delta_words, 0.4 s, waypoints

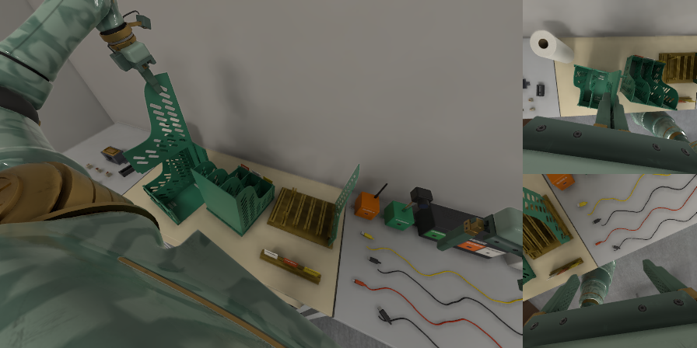R 415 353 94, 0 100 0, 81 0 -59, 110. L -319 220 551, 15 97 20, 79 0 -61, 2. Base. Head 36 48. Camera 739, 0 74 67, 100 0 0

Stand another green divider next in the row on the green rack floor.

L left 1 down 158 near 1 tipaway 0 close 2 B500500500
